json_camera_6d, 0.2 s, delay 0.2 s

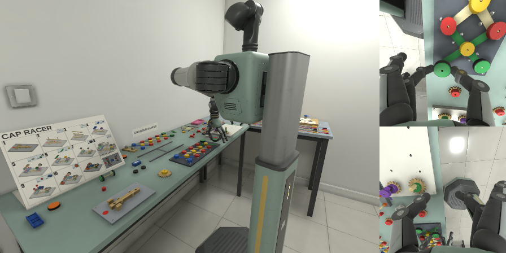R 369 -26 1376, 0 96 27, 83 15 -53, 51, tips 0 -35 145, 23 100 131, 0 33 147, -23 102 129. L 173 83 1205, 5 97 25, -83 -10 54, 31, tips 0 24 144, 23 -77 145, 0 -24 146, -23 -78 145. Base. Camera 460, -1 -96 -27
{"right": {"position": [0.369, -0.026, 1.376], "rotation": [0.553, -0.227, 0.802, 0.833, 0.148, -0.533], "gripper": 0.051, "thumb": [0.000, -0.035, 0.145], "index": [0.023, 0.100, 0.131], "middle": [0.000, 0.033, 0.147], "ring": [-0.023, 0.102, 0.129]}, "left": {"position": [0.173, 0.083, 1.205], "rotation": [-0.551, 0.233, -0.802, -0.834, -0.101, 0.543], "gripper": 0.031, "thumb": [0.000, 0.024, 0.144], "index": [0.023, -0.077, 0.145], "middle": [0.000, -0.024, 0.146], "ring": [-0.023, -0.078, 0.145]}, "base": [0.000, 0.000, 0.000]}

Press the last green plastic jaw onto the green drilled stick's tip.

{"right": {"position": [0.369, -0.026, 1.376], "rotation": [0.553, -0.228, 0.801, 0.833, 0.147, -0.533], "gripper": 0.051, "thumb": [0.000, -0.035, 0.145], "index": [0.023, 0.103, 0.129], "middle": [0.000, 0.033, 0.146], "ring": [-0.023, 0.102, 0.130]}, "left": {"position": [0.173, 0.083, 1.204], "rotation": [-0.551, 0.232, -0.802, -0.833, -0.101, 0.543], "gripper": 0.016, "thumb": [0.000, 0.001, 0.135], "index": [0.023, -0.077, 0.145], "middle": [0.000, 0.012, 0.129], "ring": [-0.023, -0.078, 0.145]}, "base": [0.000, 0.000, 0.000]}
